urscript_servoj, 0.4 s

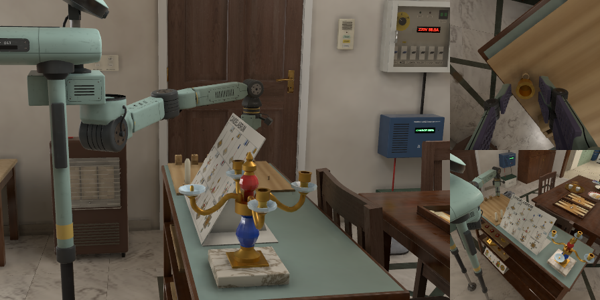R joints -55 97 88 47 86 96 50, 806 360 55, 0 0 -100, -66 -75 0, 43. Torso joints 617. Base. Camera 107 -1664 515, 28 94 -21, 96 -28 2
servoj([-0.9656, 1.6932, 1.5393, 0.8145, 1.5017, 1.6825, 0.8662])
rq_move(163)
set_torso([0.617])
set_base([0.000, 0.000, 0.0000])

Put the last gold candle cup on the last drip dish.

servoj([-0.9722, 1.6789, 1.5443, 0.8281, 1.5070, 1.6665, 0.8604])
